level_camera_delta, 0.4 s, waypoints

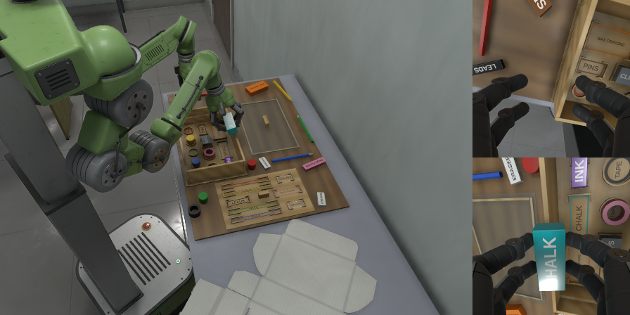R -24 830 907, 26 96 5, -95 26 -19, 29, tips 18 -24 146, 18 21 147, -18 22 147, -18 -23 147. L -172 828 1070, 0 100 0, 44 0 -90, 52, tips 19 34 147, 18 -34 147, -18 -34 147, -18 34 146. Base. Camera 964, 0 74 67, 100 0 0

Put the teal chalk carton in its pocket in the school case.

R475550467501495499485t500510497i500486495m500485495r500515495 L500499499500500500501t500500500i500500500m500500500r500499500 B500500500
